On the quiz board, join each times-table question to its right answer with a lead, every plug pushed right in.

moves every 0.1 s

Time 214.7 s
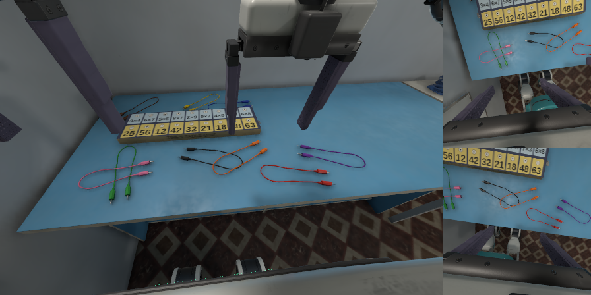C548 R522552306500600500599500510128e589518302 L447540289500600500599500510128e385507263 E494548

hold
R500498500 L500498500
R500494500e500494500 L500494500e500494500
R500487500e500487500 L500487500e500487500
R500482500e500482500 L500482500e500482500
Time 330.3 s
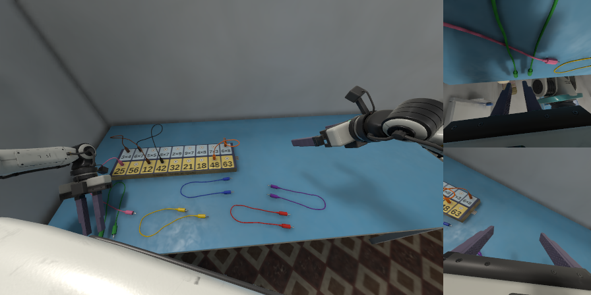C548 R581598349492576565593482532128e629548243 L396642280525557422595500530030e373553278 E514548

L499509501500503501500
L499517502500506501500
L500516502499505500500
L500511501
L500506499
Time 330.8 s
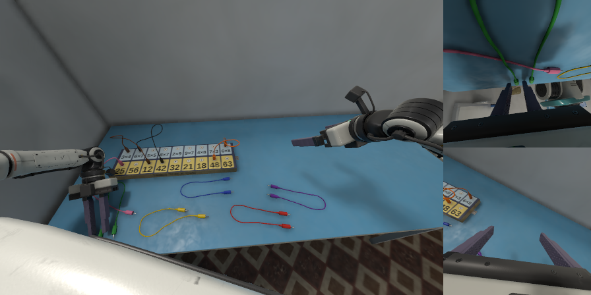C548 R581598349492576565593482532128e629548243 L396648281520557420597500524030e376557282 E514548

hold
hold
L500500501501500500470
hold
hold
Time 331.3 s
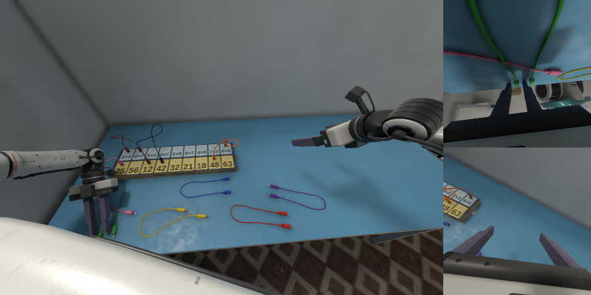C548 R581598349492576565593482532128e629548243 L396649281520557421597500524030e376557282 E514548

hold
hold
hold
hold
hold
L502488503500497504500
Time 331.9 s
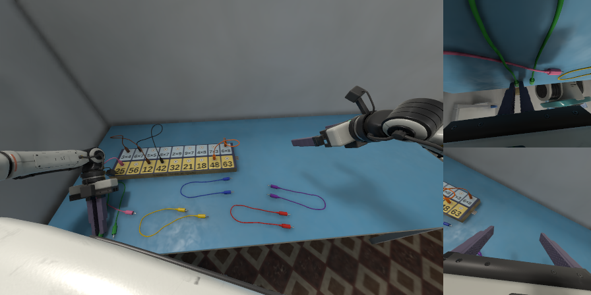C548 R581598349492576565593482532128e629548243 L396648281520558421597501525012e376557282 E514548

L505475507500492509500
L511470513499483516500
L516471519498474523500
L518476523497470527500
L517481523496468527500
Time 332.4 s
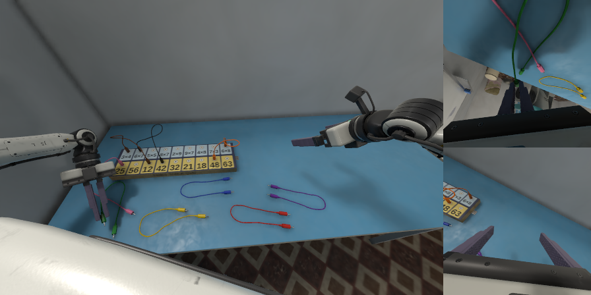C548 R581598349492576565593482532128e628548243 L403634291527565429571536561012e372550277 E514548

L516485524496466526500
L514488525495465526500
L513489524494464525500
L512491524494463524500
L510492525493462523500
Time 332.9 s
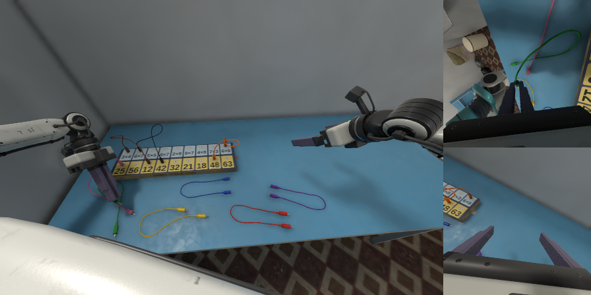C548 R581598349492576565593482532128e628548243 L411628304537574444496561579012e371547275 E514548

L508493525492461521500
L506494525491460520500
L505495525490459519500
L503496525490458518500
L501497525489458516500
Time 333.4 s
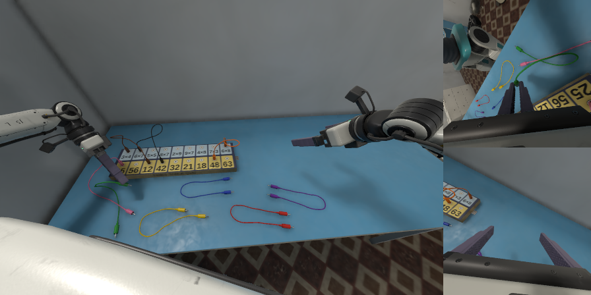C548 R581598349492576565593482532128e628548243 L413625318545581462425558534012e370545274 E514548

L500498525488458514500
L499499525487457512500
L497500525487456511500
L494501525486455509500
L492502525485455507500
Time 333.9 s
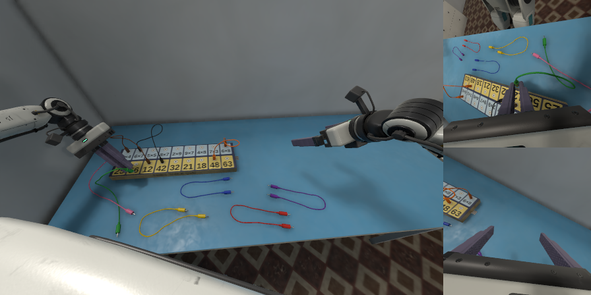C548 R581598349492576565593482532128e629548243 L411624332552583482422539451012e370545273 E514548

L491503525485455506500
L489505525484454504500e499497500
L487507525484454501500e499498501
L485511525484454499500e500500502
L484515524484456498500
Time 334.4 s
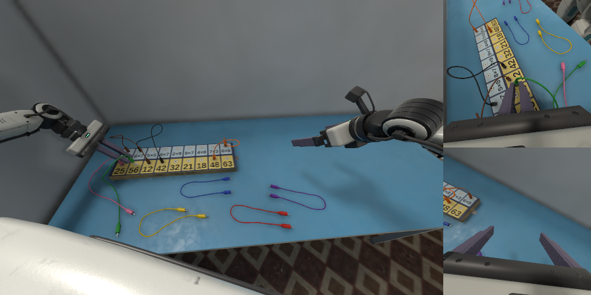C548 R581597349492576565593482532128e629548243 L404629346556583504490511401012e370545274 E514548

L486519519487466497500
L490521511491478498500
L495514506496489499500
L499506502
hold
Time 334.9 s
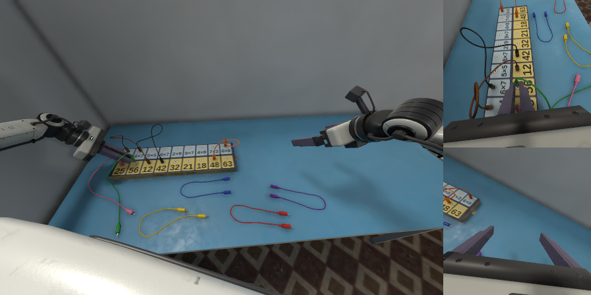C548 R581597349492576565593482532128e629548243 L401636350557582511519500402012e372547277 E514548

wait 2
L500500500
hold
L499502500
L499504500
L499505500
L499505500
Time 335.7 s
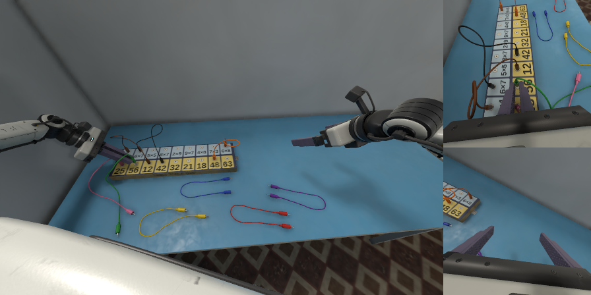C548 R581597349492576565593482532128e629548243 L400637350557582511519500402012e372548277 E514548

L500505499
L500506499
L500506500500500501500
hold
hold
